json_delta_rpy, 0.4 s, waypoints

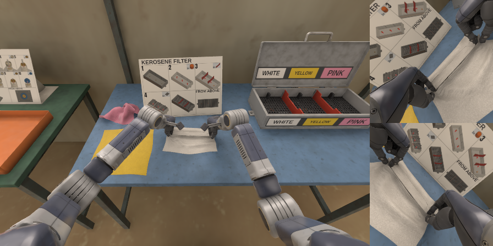R 631 -129 16, 1 0 -100, 96 29 1, 0, tips 15 36 125, 17 51 125, 7 45 63, -11 43 56, -22 42 51. L 639 70 15, 0 0 -100, -95 32 0, 0, tips 9 -40 122, 17 -52 125, 7 -45 63, -10 -43 56, -22 -41 51. Base. Head 0 45. Camera 114 0 617, 70 0 -71, 0 -100 0

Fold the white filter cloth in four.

{"right": {"position": {"x": -0.1, "y": -0.5, "z": 16.7}, "rotation": {"roll": 0.0, "pitch": 0.1, "yaw": -0.1}, "grip": 0.01, "thumb": {"thumb_x": 2.7, "thumb_y": 24.3, "thumb_z": -9.8}, "index": {"index_x": 3.8, "index_y": -21.2, "index_z": -10.0}, "middle": {"middle_x": 0.0, "middle_y": -0.3, "middle_z": 0.1}, "ring": {"ring_x": -0.2, "ring_y": 0.4, "ring_z": -0.3}, "little": {"little_x": 0.4, "little_y": -0.1, "little_z": 0.0}}, "left": {"position": {"x": 0.9, "y": 1.2, "z": 17.7}, "rotation": {"roll": 0.0, "pitch": 0.1, "yaw": 0.1}, "thumb": {"thumb_x": 8.3, "thumb_y": -16.9, "thumb_z": -6.5}, "index": {"index_x": 2.8, "index_y": 18.3, "index_z": -9.0}, "middle": {"middle_x": -0.1, "middle_y": 0.2, "middle_z": 0.6}, "ring": {"ring_x": -0.2, "ring_y": 0.2, "ring_z": 0.6}, "little": {"little_x": 0.4, "little_y": -0.1, "little_z": 0.7}}, "base": {"forward": 0.0, "left": -0.2, "turn_left": 0.0}}
